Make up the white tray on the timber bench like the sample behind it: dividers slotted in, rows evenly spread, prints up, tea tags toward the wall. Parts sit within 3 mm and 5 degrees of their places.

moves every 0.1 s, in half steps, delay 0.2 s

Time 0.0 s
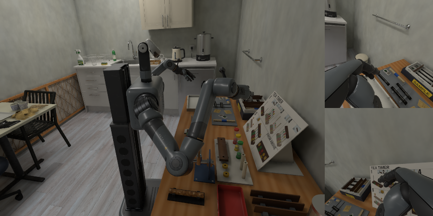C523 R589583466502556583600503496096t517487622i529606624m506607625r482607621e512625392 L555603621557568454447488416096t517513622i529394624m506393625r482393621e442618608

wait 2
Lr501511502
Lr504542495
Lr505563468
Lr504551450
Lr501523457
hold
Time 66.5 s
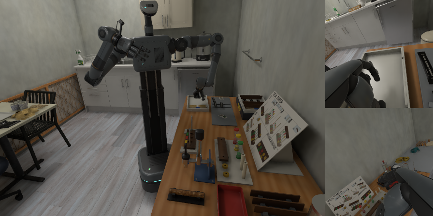C523 R479529493580555524527503404096t517487622i529606623m506607625r482607621e385570545 L582652627527596503547489412027t517484607i527424609m506456575r487460567e605528630

L592496543486442497500
L594500542484442498500
L594502542483444501500
L589506540483448512500
L581510537483454522500
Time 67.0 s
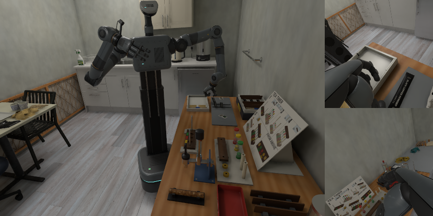C523 R479529493580555524527503404096t517487622i529606623m506607625r482607621e385570545 L610652640526596507588480456027t517484607i527424609m506456575r487460567e603517633

L576516535483454527500
L573520534484454529500
L563524525488460523500
L548524521493470514500
L526516511498484505500
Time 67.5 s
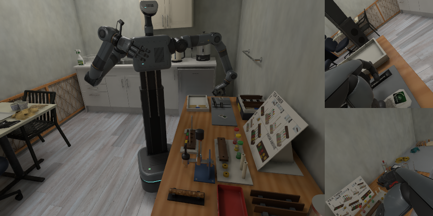C523 R479529493580556524527503404096t517487622i529606623m506607625r482607621e385570545 L627656648502600501600498493027t517484607i527424609m506456575r487460567e604534638

L508506503500494500500
L502500499
hold
L500502500
L499514498500504500500
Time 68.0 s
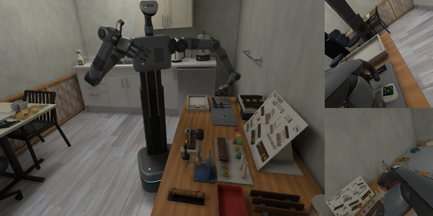C523 R478529493580555524527503404096t517487622i529606623m506607625r482607621e385570545 L630658649500600500600500501027t517484607i527424609m506456575r487460567e603541640

L498526496500508500500
L498528496500508500500
L500522500
L500512500
Li500499500
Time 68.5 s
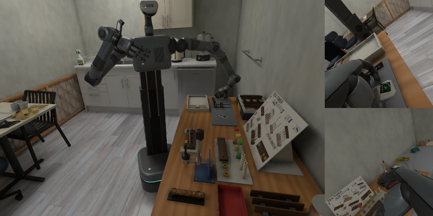C523 R479529493580556524527503404096t517487622i529606623m506607625r482607621e385570545 L630663648499600500600501497026t517484607i527425609m506456575r487460567e602547639

hold
hold
Lt500496500i500504501
Lt500490500i499510501
Lt500489501i499511501
Lt500491500i500504500
